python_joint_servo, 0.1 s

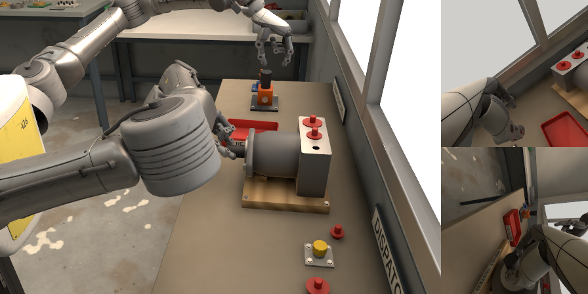R joints 105 30 -81 109 -131 60 -156, 561 144 87, 70 -12 -71, 17 99 0, 17, tips 15 27 134, 17 71 135, 7 49 68, -11 47 60. L joints 94 82 -74 99 91 -66 31, 699 383 224, 0 -1 -100, -99 17 0, 24, tips 14 -23 134, 16 -79 135, 7 -47 80, -11 -43 71. Torso joints 570. Base. Camera 506 -654 595, 3 85 -53, 100 -4 -1
right.servo_j([1.839, 0.531, -1.421, 1.899, -2.282, 1.044, -2.731])
right.gripper.move(0.017)
right.move_thumb(0.015, 0.027, 0.134)
right.move_index(0.017, 0.071, 0.135)
right.move_middle(0.007, 0.049, 0.068)
right.move_ring(-0.011, 0.047, 0.060)
left.servo_j([1.643, 1.433, -1.293, 1.727, 1.581, -1.153, 0.549])
left.gripper.move(0.024)
left.move_thumb(0.014, -0.023, 0.134)
left.move_index(0.016, -0.079, 0.135)
left.move_middle(0.007, -0.047, 0.080)
left.move_ring(-0.011, -0.043, 0.071)
torso.move(0.570)
base.move(0.000, 0.000, 0.000)

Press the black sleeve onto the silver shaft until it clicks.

right.servo_j([1.842, 0.526, -1.418, 1.909, -2.285, 1.055, -2.721])
right.gripper.move(0.020)
right.move_thumb(0.014, 0.024, 0.134)
right.move_index(0.017, 0.076, 0.135)
right.move_middle(0.007, 0.048, 0.070)
right.move_ring(-0.011, 0.046, 0.062)
left.servo_j([1.643, 1.434, -1.292, 1.728, 1.581, -1.153, 0.549])
left.move_index(0.017, -0.078, 0.135)
left.move_middle(0.006, -0.047, 0.080)
left.move_ring(-0.011, -0.043, 0.072)
